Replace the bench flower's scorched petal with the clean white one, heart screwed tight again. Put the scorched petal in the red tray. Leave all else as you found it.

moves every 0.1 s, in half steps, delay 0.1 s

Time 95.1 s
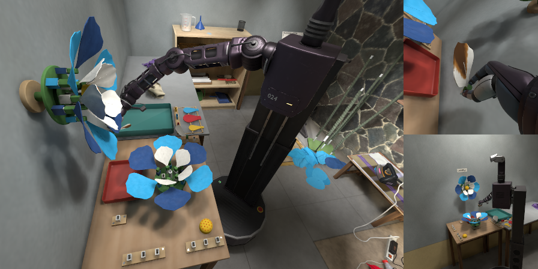C545 R410654402465591476470465411003t513528605i513551606m505537555r492534549l482534545e483581440

R503502493501500502500
hold
hold
R505502497e498502497
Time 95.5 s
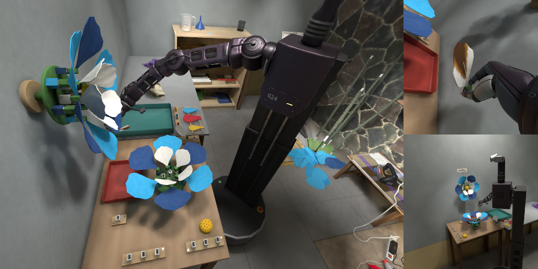C545 R410655401463590478469466411003t513528605i513551606m505537555r492534549l482534545e483582438

R503512498e498512497
R503526498t502508498r500501499l500501499e498528497
R502540499e500546496
R504554500e502558492
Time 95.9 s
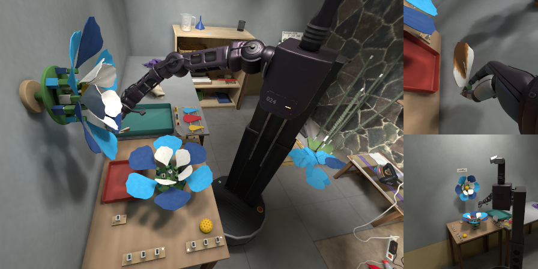C545 R410659401463590478470466411003t513528605i513551606m505537555r492535549l482534545e483585438

R504560500e504566488
R503550498e503556493
R503544498e501550497
R503542501e501548497
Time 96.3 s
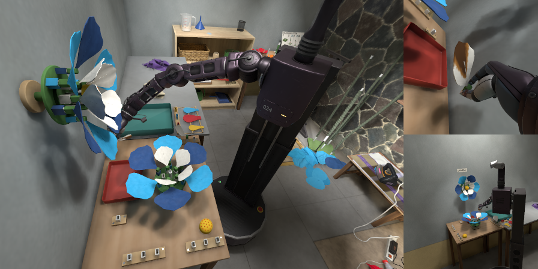C545 R410670401463590478470466411003t514528605i513551606m505537555r492535549l482535544e483596437

R503544501e501548497
R503544498e499548498
R503546498e500550500
R504542500e499546503
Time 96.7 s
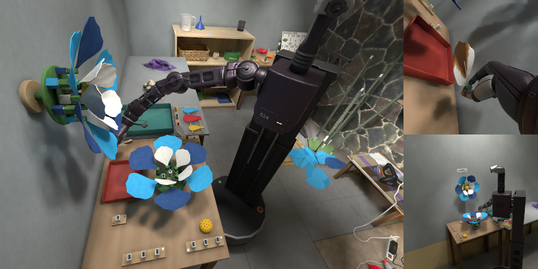C545 R410679401463590478470466411003t514528605i513551606m505537555r492535549l482535544e483605437

R503532501e498534508
R502514499
hold
hold
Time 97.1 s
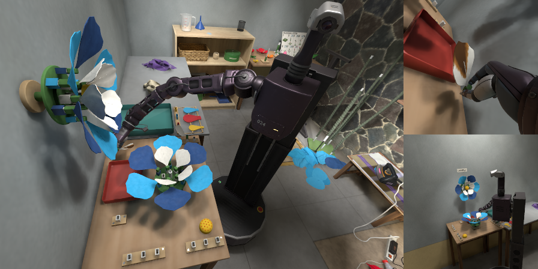C545 R410685401463590478470466411003t514528605i513551606m505537555r492535549l482535544e483612438

R504500500
hold
hold
R502488473
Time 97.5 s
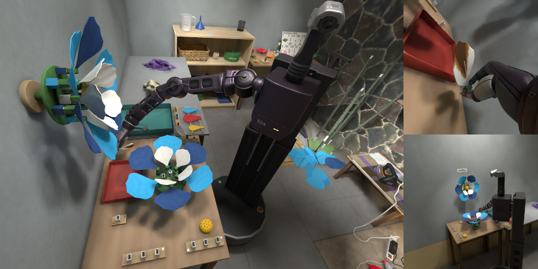C545 R410685401463590478470466411003t514528605i513551606m505537555r492535549l482535544e483612438

R499480446498500501500t500507498
R500476419
R505486409500500500500
R516504411
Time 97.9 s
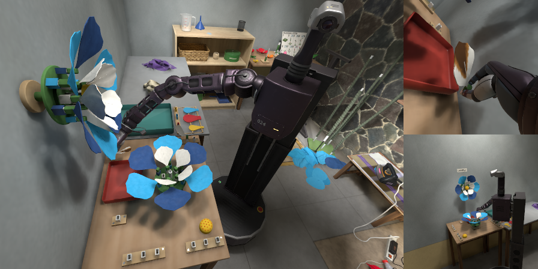C545 R409682390463590477470465411003t513528605i513551606m505537555r492535549l482535544e482610436

R526526426
R527544454
R524550475500502500500
R515544490
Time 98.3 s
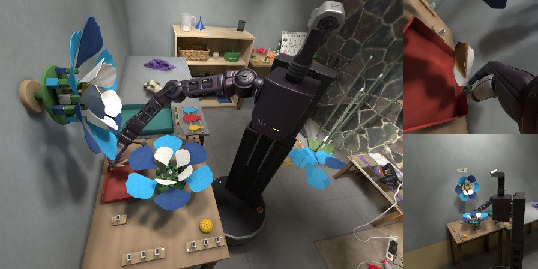C545 R413688377463590478470466411003t513528605i513551606m505537555r492535549l482535544e481613430

R508534495
R508522495
R516516492
R518514491
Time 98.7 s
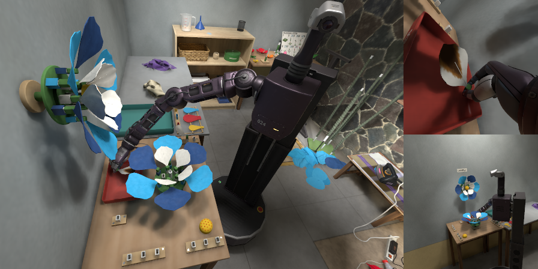C545 R415694376463590478469466411003t513528605i513551606m505537555r492535549l482535544e483619426

R516512492t500505498i501495498
R512506492t500502499i500498499
Rt500499500i500501500
Rt501497500i500503500
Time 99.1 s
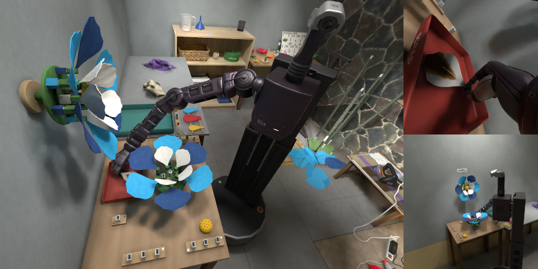C545 R417696374463590478469466411004t512528605i513552606m505537555r492535549l482535544e484620427

Rt501495500i500505500
Rt500490500i499509500m500500502r500500502l500500501
Rt500493500i500507500m500500503l500498504
Ri500503500m500500503r500499505
